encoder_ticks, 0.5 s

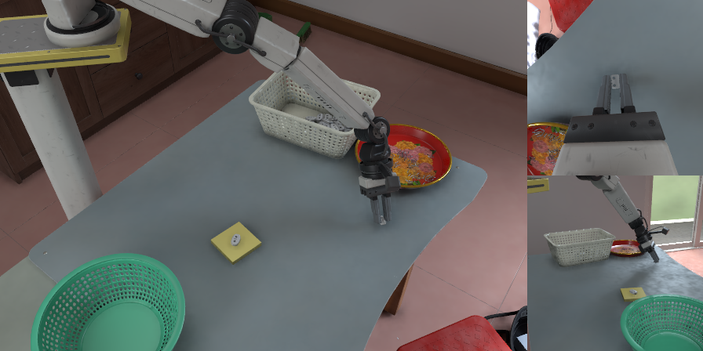R joints 15 107 26 -46 42 -80, 669 -245 23, 8 -52 -85, -99 -15 0, 12. Camera 353 -905 832, 7 71 -70, 99 -12 -3
2219,3269,2346,1523,2529,1139,12

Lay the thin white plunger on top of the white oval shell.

2230,3064,2700,1384,2448,1340,8
